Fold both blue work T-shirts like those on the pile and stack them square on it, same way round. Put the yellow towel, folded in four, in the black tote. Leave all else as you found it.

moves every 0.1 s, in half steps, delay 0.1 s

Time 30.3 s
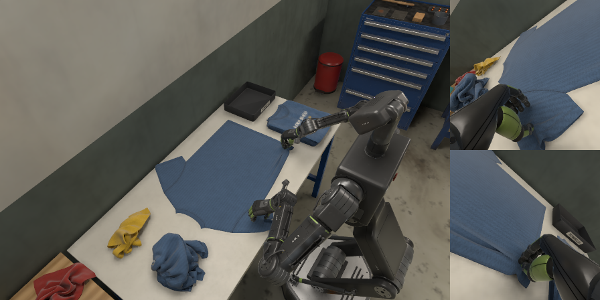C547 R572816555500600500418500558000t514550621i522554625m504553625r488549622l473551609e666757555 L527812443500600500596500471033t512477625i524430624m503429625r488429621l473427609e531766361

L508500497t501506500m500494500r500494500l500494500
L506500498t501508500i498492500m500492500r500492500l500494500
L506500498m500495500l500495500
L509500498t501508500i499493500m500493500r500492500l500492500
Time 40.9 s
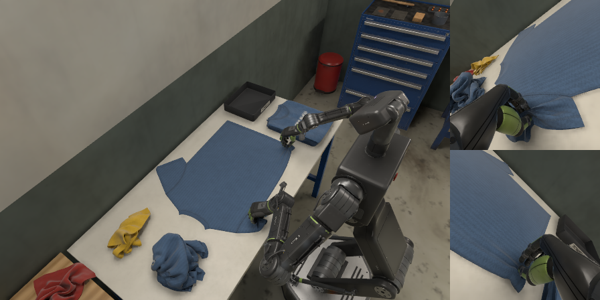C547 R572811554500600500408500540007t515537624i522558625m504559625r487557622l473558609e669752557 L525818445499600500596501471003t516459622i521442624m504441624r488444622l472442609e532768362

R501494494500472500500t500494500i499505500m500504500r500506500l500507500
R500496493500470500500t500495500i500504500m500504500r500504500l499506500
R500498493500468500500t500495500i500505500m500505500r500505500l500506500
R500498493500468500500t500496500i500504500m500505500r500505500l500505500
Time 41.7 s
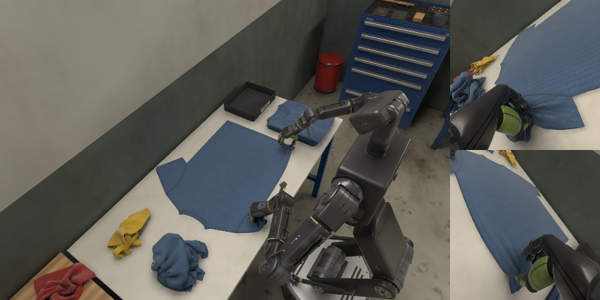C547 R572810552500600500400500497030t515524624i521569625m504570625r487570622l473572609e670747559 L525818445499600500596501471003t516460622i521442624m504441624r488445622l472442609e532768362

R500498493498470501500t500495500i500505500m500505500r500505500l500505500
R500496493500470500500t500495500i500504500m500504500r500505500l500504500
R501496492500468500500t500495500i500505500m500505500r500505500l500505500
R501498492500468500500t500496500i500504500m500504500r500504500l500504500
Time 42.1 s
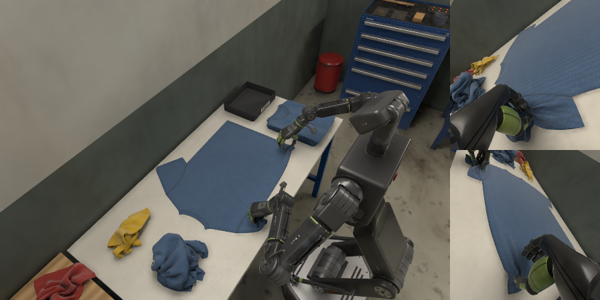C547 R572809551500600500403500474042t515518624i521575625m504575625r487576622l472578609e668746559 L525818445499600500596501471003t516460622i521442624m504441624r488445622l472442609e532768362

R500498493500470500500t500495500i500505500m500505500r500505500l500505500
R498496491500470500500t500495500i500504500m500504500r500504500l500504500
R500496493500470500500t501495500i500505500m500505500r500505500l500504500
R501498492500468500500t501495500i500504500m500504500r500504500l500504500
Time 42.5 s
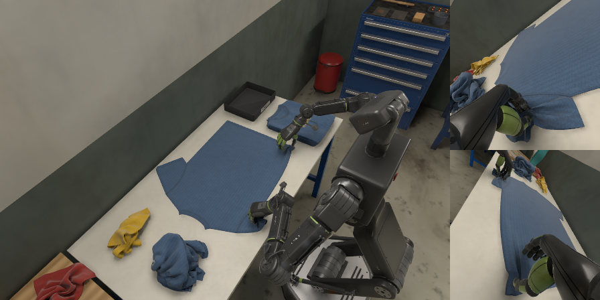C547 R572809549500600500412500453053t514513624i521580625m504581625r487581622l472584609e665747559 L525818445499600500596501471003t516460622i521442624m504441624r488445622l472442609e532768362

R500500493500470500500i500503500
R499506496500476500500t500498500e481502501
R500514497500482500500
R502518499500484500500
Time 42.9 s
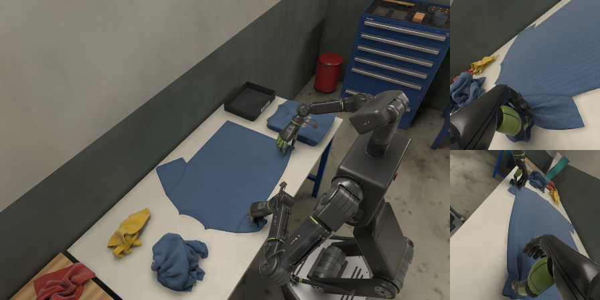C547 R572810548500600500423500436060t515509624i521584625m504584625r487585622l472587609e662749559 L525818445499600500596501471003t516460622i521442624m504441624r488445622l472442609e532768362

R502520496500484500500
R500518497500484500500
R502516499502486499500
R502510499500492500500
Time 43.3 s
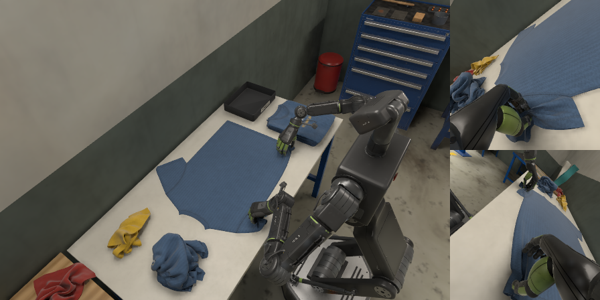C547 R572815548500600500431500427060t515509624i521584625m504584625r487585622l472587609e659751559 L525818445499600500596501471003t516460622i521442624m504441624r488445622l472442609e532768362

hold
hold
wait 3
R500500500502500499500
hold
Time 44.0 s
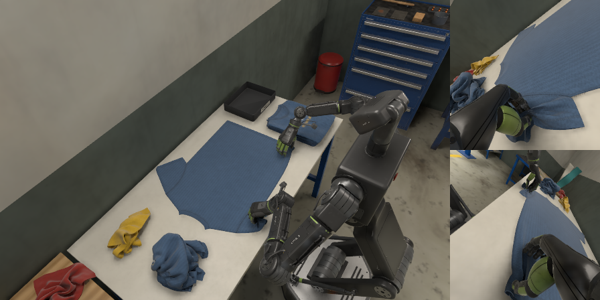C547 R572816548500600500433499426060t515509624i521584625m504584625r487585622l472587609e658751559 L525818445499600500596501471003t516460622i521442624m504441624r488445622l472442609e532768362

hold
hold
R500500500
R500502500t500501500
R500504497
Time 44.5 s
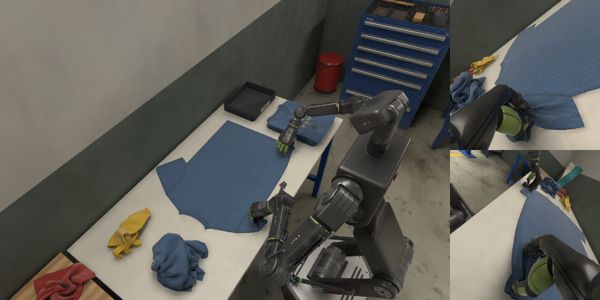C547 R572816548500600500433500426060t515509624i521584625m504584625r487585622l472587609e657751559 L525818445499600500596501471003t516460622i521442624m504441624r488445622l472442609e532768362

R500504497
R499504498
R500504500
hold
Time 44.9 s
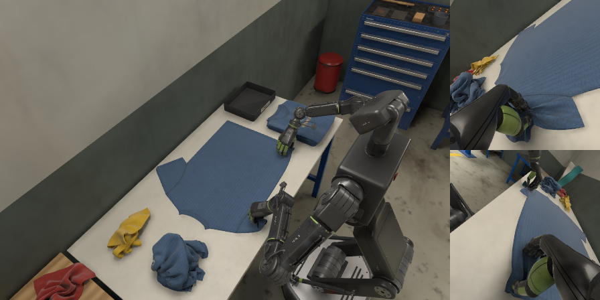C547 R572817548500600500433500426060t515509624i521584625m504584625r487585622l472587609e657752559 L525818445499600500596501471003t516460622i521442624m504441624r488445622l472442609e532768362

R500502497
hold
R500504497
hold
Rm500501500
R502504499
Ri500501500m501501500
hold
Rt500501501
hold
R500504497t500504500i500498500m500499500r500494500l500494500
Rt501511499i500494500m499497500
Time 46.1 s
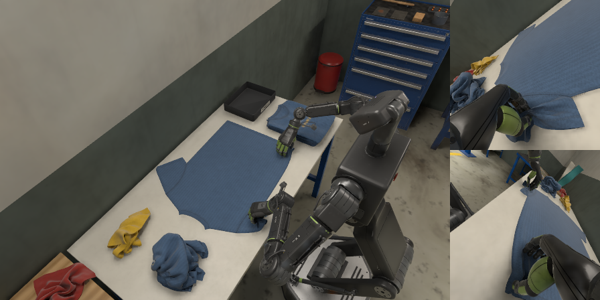C547 R572817548500600501433501426060t515509625i521584625m505584625r487585622l472587609e657752559 L525818445499600500596501471003t516460622i521442624m504441624r488445622l472442609e532768362

R498504497t501518498i500491500m499496500
R496504495t501519498i500491500m500495500r500498500l500498500
Rt501516498i500491499m500494500r500496500l500496500
R499504496t501512498i500491499m500492500r500493500l500493500
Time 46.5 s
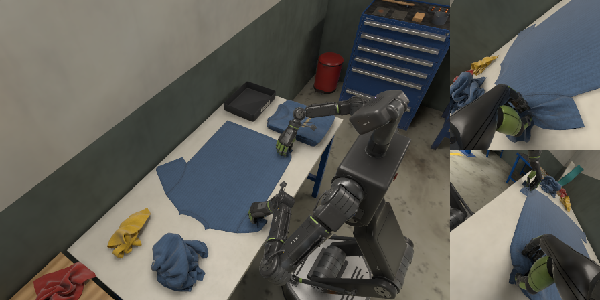C547 R572817548500600501433500426038t516525623i521577625m504580625r487579622l472581609e657752558 L525818445499600500596501471003t516460622i521442624m504441624r488445622l472442609e532768362

R499504496t501509498i500491498m500492499r500492500l500492500
R499504496t500507498i500492499m500493499r500493500l500493500
R499504496t500506499i500493499m500494499r500494500l500494500
Ri500494500
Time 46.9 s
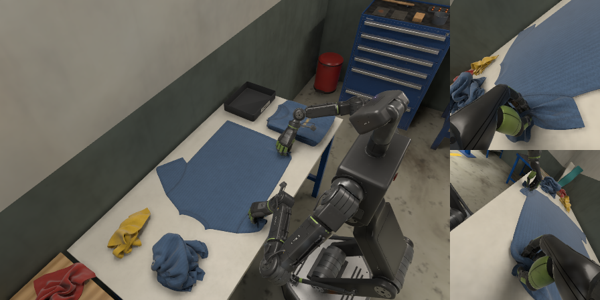C547 R571818547500600500433500426019t516536621i521568624m504571624r487570622l472572610e656753558 L525818445499600500596501471003t516460622i521442624m504441624r488445622l472442609e532768362

R500504497t500504499i499495499m500496500r500496500l500497500
R500504497t500504499i499495499m500496500r500497500l500497500
R499506498t500504499i500495499m500496500r500496500l500496500
R499504498
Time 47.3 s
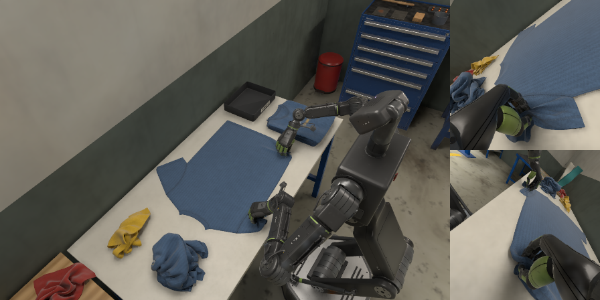C547 R571818546500600500433500426010t516539620i520563623m504566624r487565622l472567610e656753558 L525818445499600500596501471003t516460622i521442624m504441624r488445622l472442609e532768362

R500504497t500503500i500496500m500497501
Rt500504499m500498500r500498500l501498500
R500506497i500496499m500497500r500498500
Rt501506499i500495499m500497500r500497500l500497500
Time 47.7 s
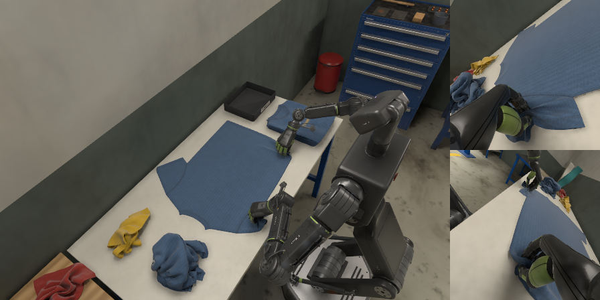C547 R570818546500600500433500426007t516540621i521561624m504564624r487562622l472564610e656753558 L525818445499600500596501471003t516460622i521442624m504441624r488445622l472442609e532768362

R499506498
R500504497
R500506497t501507498i500495499m500497500r500498500l500498500
hold
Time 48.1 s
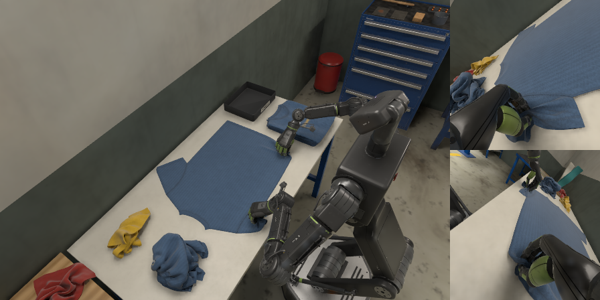C547 R570818545500600500433500426005t516540622i521560624m504561624r487560622l472562609e655753558 L525818445499600500596501471003t516460622i521442624m504441624r488445622l472442609e532768362

Ri500494499r500498500
R502504499t501508498m500498500l500499500
Rt501508497r500499500l500499500
R503506500t501509497i499494498m500497499r500498500l500498500
Ri499493498
Rt501509497
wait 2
R501498502500498500500 L496494501
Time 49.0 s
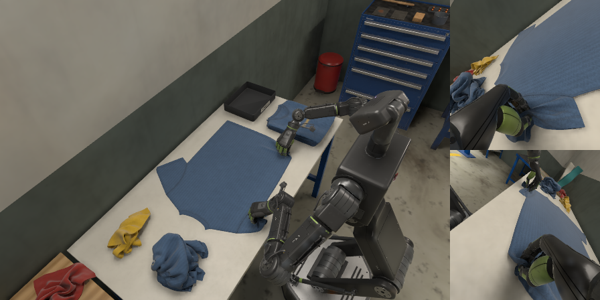C547 R570818545500600500433500426004t516540622i521559625m504560624r487556622l472558609e655753558 L525818445499600500596501471003t516460622i521442624m504441624r488445622l472442609e532768362

R500492503 L492484503499502498500
R498486504502496499500t501510497l500499500 L490476507499504498500m500503500
R498480504502496499500m500497500 L490472507499504498500
R500478503500496500500r500499500 L490470507500504500500l500501500
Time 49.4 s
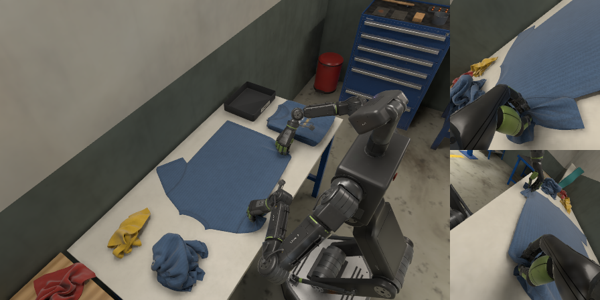C547 R569816546500600500435500424004t516541622i521559625m504560624r487556622l472558609e655753558 L523815446501600499595499469003t516459622i521441625m504441624r488445622l472442609e531767362

R500480503499496498500t501510496i500491497m500496499 L489472506500504500500
R496482505498498497500t501511496r500498500l501499500 L486476508499504498500i500508498
R492486506495498494500 L483478510498504497500
R490488507494498492500 L480478513498506494500r500501500
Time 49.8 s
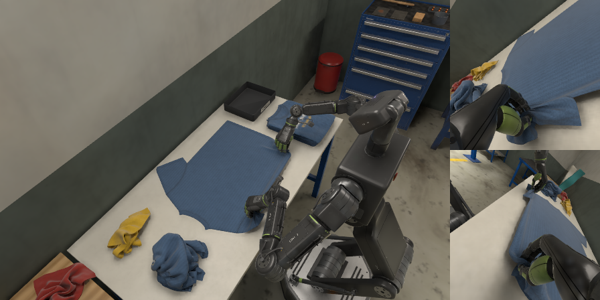C547 R568812547502600499436500423003t516541623i521560625m504559625r487555622l472557610e653752559 L520809447501600499594498467003t516459622i521442625m504442625r488445622l472443609e528765364

R489488508497500492500 L480478513498506494500t500489496m500503499
R490486507497500492500m501496499 L480478513496506495500l500501500
R492488506494498492500 L482478513496506495500
R490488507494498492500 L481478511499506496500i499508497
